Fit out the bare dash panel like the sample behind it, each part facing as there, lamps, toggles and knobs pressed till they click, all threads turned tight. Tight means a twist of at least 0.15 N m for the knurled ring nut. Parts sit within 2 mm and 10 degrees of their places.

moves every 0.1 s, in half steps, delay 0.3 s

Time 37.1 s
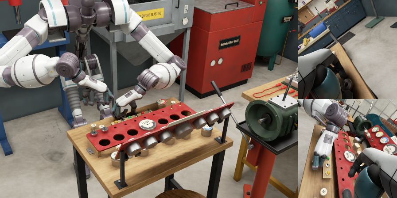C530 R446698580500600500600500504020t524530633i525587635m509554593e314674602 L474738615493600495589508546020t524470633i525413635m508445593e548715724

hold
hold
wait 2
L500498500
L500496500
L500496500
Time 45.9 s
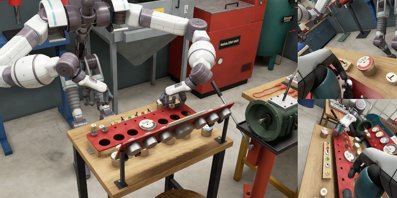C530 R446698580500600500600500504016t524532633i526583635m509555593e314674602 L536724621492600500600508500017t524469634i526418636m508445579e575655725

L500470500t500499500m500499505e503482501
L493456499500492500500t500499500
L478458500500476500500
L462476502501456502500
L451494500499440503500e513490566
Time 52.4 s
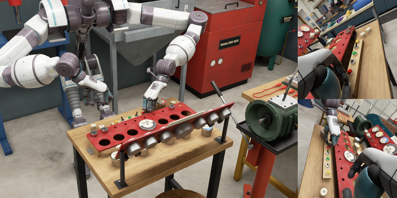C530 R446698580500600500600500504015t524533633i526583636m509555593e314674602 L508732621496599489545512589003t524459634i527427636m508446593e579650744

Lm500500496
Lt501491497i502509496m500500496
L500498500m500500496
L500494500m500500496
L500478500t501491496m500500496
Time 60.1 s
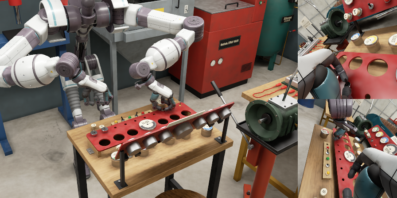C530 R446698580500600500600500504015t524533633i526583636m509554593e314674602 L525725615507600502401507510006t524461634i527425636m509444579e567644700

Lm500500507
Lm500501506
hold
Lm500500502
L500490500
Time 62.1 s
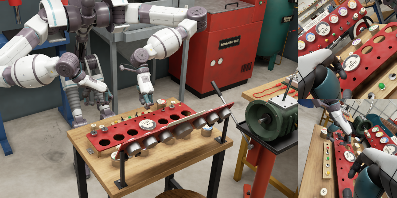C530 R446698580500600500600500504015t524533633i526583636m509554593e314674602 L499716608504599491475510596015t524467634i526417635m509445593e573634715

L455528486498562505500
L470534490498544505500
L484528493500524504500
hold
hold
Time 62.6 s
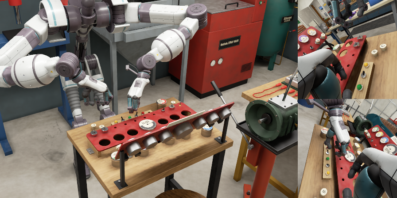C530 R446698580500600500600500504015t524533633i526583636m509554593e314674602 L486722605497599489533511594015t524467634i526417635m509445593e571630712

hold
hold
hold
L494512502499500498500
L488522503499502496500
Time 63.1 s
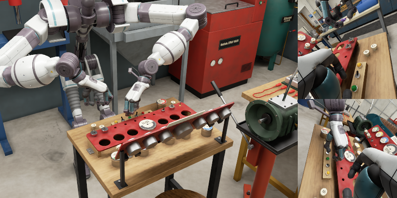C530 R446698580500600500600500504015t524533633i526583636m509555593e314674602 L485724604494599489539512591015t524467634i526417635m509445593e571630711

L487530505
L493530503
L496524501
L500516500
L500508500
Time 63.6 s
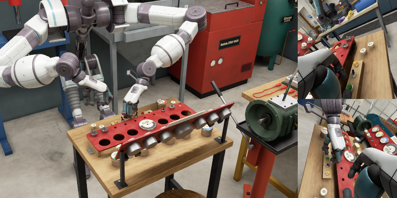C530 R446698580500600500600500504015t524533633i526583636m509554593e314674602 L483729605496599489540512591015t524467634i526417635m509445593e571633709

hold
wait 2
Lt500496500i500503500
Lt500495500i500505500
hold
Li500505500
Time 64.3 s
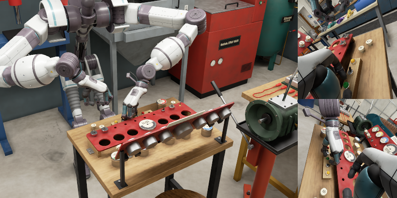C530 R446698580500600500600500504015t524533633i526583636m509554593e314674602 L482732605496599489540512591015t524467634i526417635m509445593e571637709

Li500505500
Lt500498500i500505500
Lt500498500i500505500
Lt500496500i500505500
Lt500496500i500501500
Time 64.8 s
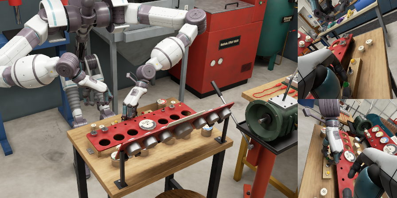C530 R446698580500600500600500504015t524533633i526583636m509554593e314674602 L482732605496599489540512591006t524462634i526425635m509445593e571637709

Lt500499499i500502499
Lt501497497i501504497m500500498
Lt501498498m500500496
L500500500t501496499i501506498
L500498500t501495498m500500496
L500488500i501506498m500500496
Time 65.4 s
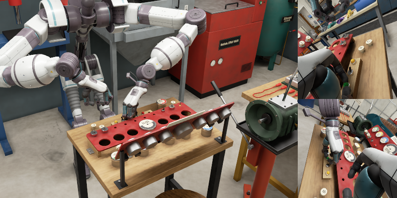C530 R446698580500600500600500504015t524533633i526583636m509554593e314674602 L482732605496599489540512591003t524460633i527427636m509445592e571637709

L500472500t500495498i501505498m500500496e501474504
L506456487m500500496e497458497
L516450465m500500496e490450487
L526456447m500500496e487446479
L530470441e481450469
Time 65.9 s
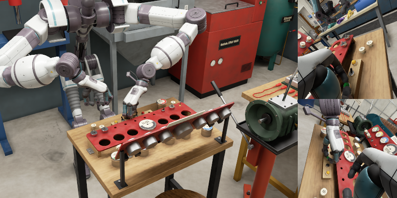C530 R446698580500600500600500504015t524533633i526583636m509555593e314674602 L483728605496599489540512591003t524461634i527428636m509445585e571632709

L527482444500500500500e484462470
L523486454m500499499
L515494473t501495498i501505497
L507492486
hold
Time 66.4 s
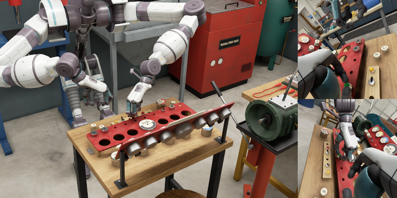C530 R446698580500600500600500504015t524533633i526583636m509554593e314674602 L488720593496599489540512591003t524460634i527428636m509445580e567622704

hold
hold
L500502500499500498500
L499504503501500491500
L498506505503500486500
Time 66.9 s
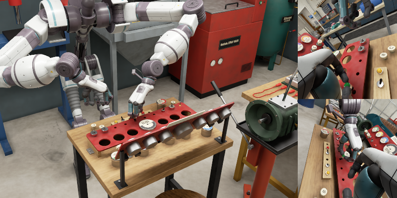C530 R446698580500600500600500504015t524533633i526583636m509554593e314675602 L490719589496599489540512591004t524461634i527428636m509444580e566621702

L497508503503500481500
L497508503501500482500
L498506501502500488500
L498504501
L500504500
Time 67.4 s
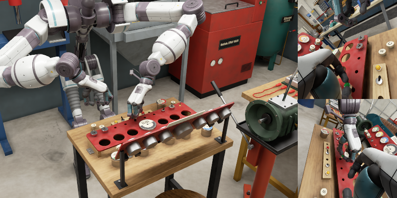C530 R446698580500600500600500504015t524533633i526583636m509554593e314675602 L490720590506599490541507591004t524461634i527428636m509444580e565620699

hold
L500504500
L500504500
L500506500
L500506500
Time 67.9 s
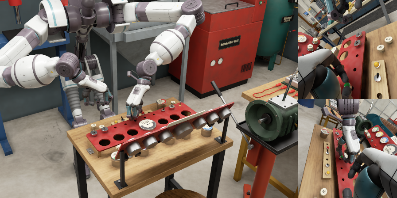C530 R446698580500600500600500504015t524533633i526583636m509554593e314675602 L490721590509599491541505591004t524461634i527428636m509444580e564620698

L500508500
L500508500
L500508500
L500508500
hold
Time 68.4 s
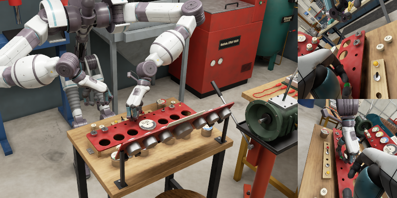C530 R446698580500600500600500504015t524533633i526583636m509554593e314675602 L490723590509599491541505591004t524461634i527428636m509444580e564622698

hold
L500504500t501493497i501506497
L500508500t501489496i501510495m500500501e499502498
L500512500t502484493i503514492e499504496
L500518500t503480490i504518489m500501500e498506494
L501524502t503477488i504520487m500500499
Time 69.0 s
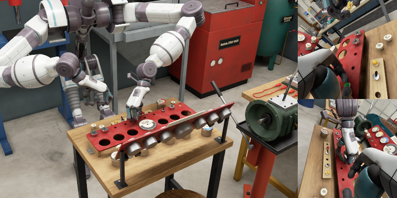C530 R446698580500600500600500504015t524533633i526583636m509554593e314675602 L490724590509599491541505591004t524461634i527428636m509444580e564623697

L501530502t504475487i504523486
L503536501t504474486i505523485
L502538499t504473486i505524485
L502540499
L502538499t505472486i505525485
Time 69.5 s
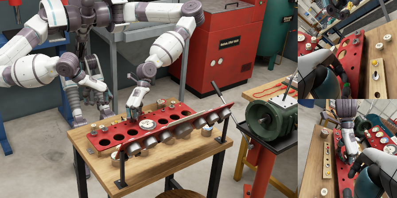C530 R446698581500600500600500504015t524533633i526583636m509554593e314674602 L490725590509599490541505591004t523461633i527428635m509444579e564623697

L503530501
L503520501
L502512499t505471485i505526484
L502504499
L502504499
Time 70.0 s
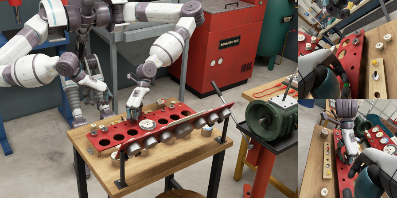C530 R446698581500600500600500504015t524533633i526583636m509554593e314674602 L490725590509599490541505591004t522461633i527428635m509444579e564623697

hold
Lt505471483i505525482m500500499
hold
L500500500
hold
hold
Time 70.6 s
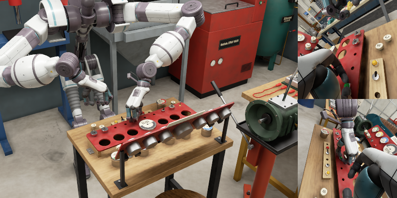C530 R446698580500600500600500504015t524533633i526583636m509554593e314674602 L490724590509599491542505591004t522461634i527429636m509444579e564623697

hold
L502502499t505475486i505523485
Lt502489495i502510494
L502504499t500501500i501500500
L504506499i500499500
Lt500501500
Lt500502500i500498500
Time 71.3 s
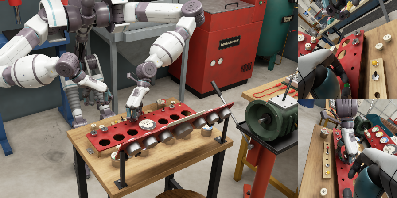C530 R446698580500600500600500504015t524533633i526583636m509554593e314674602 L490724590509599491542505591004t523461634i528429636m509444579e564623697

Lt500503500i500497500
L500502500t500507500i499492500m500501503
Lt501507500i498490499m500501507
Lt501504499m500500507
Lt501500500m500500508
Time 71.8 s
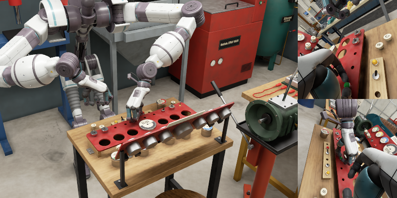C530 R446698580500600500600500504015t524533633i526583636m509554593e314674602 L490725590509599491541505591007t523463634i528427636m509444579e564623697

Lm500500507
Lm500501506
Lt500499500m500500503
L500498500
L500486500
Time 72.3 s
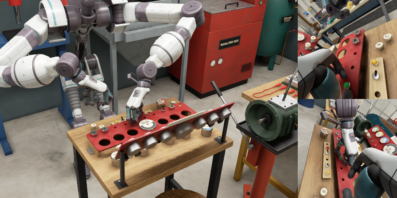C530 R446698580500600500600500504015t524533633i526583636m509554593e314674602 L490725590509599491541505591016t524468634i526417635m509446591e564623697

L501468502
L511468522499502503500
L520480546499502507500e525486557
L535498570498504512500
L541506581499504513500
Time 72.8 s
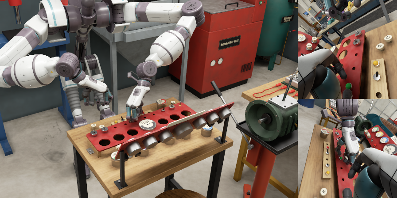C530 R446698580500600500600500504015t524533633i526583636m509554593e314674602 L490721590509599490542505591015t524467634i526417635m509446592e565620700

L540514579499504513500
L532518569500504511500e532528586
L523522551501504508500e522530565
L515522533500502506500e512526540
L510516515
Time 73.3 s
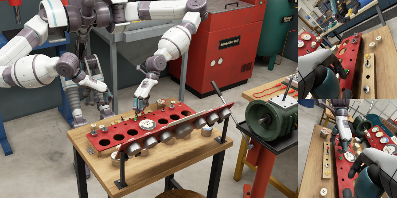C530 R446698580500600500600500504015t524533633i526583636m509554593e314674602 L498721607500599488544510589015t524467634i526417635m509446592e573622718

hold
hold
hold
hold
L493510505500502500500
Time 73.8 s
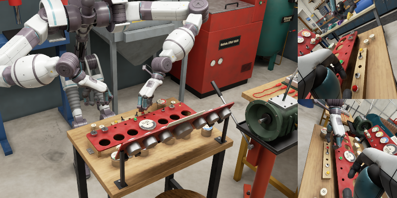C530 R446698580500600500600500504015t524533633i526583636m509554593e314674602 L502725615496599488545512589015t524467634i526417635m509446592e576627728

L488520509
L488526509
L493528505503500501500
L496522501
L498516501
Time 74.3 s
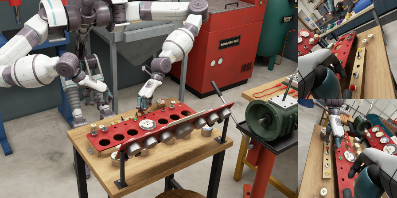C530 R446698580500600500600500504015t524533633i526583636m509554593e314674602 L500727615496599488545512588015t524467634i526417635m509446592e576628728

L498508501
hold
hold
hold
Lt500497500i500503500
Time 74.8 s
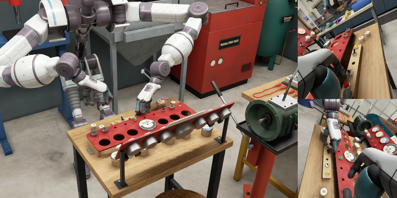C530 R446698580500600500600500504015t524533633i526583636m509554593e314674602 L499732616495599490545511588015t524467634i526417635m509446592e576632727

Lt500495500i500505500
hold
Li500505500
Li500505500
Lt500499499i500505500
Lt500498500i500505500
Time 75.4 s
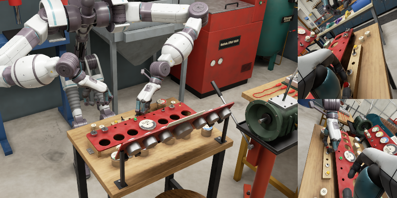C530 R446698580500600500600500504015t524533633i526583636m509554593e314674602 L499732616495599490545511588008t524462634i526422635m509446592e576632727

Lt500497500i501505500
Lt500496500i500501500
Lt500500499i500501499
Lt501497498i501504498m500500499
Lt501494497i502507496m500501496
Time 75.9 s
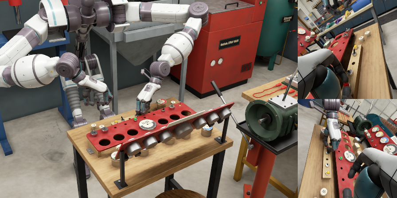C530 R446698580500600500600500504015t524533633i526583636m509554593e314674602 L499732616495599490545511588003t524461634i527427636m509446592e576632727

Lt501492497i502509496
Lm500500496
Lt501491496m500500496
L502498499m500500496
L502488499m500500496
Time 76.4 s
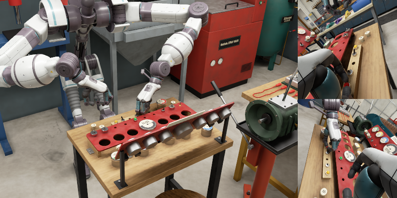C530 R446698580500600500600500504015t524533633i526583636m509554593e314674602 L499732616495599490545511588003t524460633i528428636m509446588e576632727

L500470500
L512456491500496500500m500500496e498470505
Re502504499 L531450475500490500500e498466505
L549456461500486500500e498470501
L556474458500482500500m500499498e499486498
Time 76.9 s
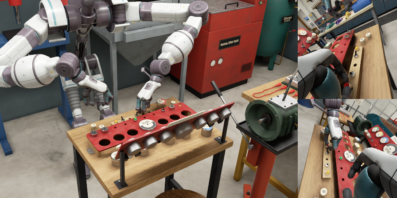C530 R446698580500600500600500504015t524533633i526583636m509554593e314674602 L500728616495599489545511588003t524460633i528428636m509446583e576630728

L554480457500484500500
L541490468500486500500
L525494481
L512496491499496498500
L503498497
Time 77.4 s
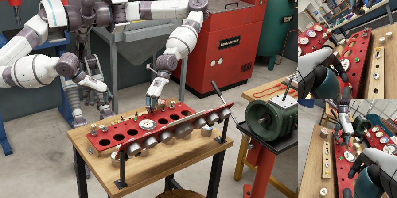C530 R446698580500600500600500504015t524533633i526583636m509554593e314674602 L513719606496599489532511594003t524460633i528428636m509445579e576624727

hold
hold
hold
L501502502
L499504503
L498508505502500499500
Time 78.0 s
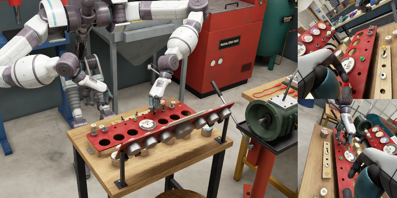C530 R446698580500600500600500504015t524533633i526583636m509554593e314674602 L514719605497599489531512594004t524460633i528428636m509445579e576624727

L498508505503500497500
L498508505
hold
L498504501
L500504500
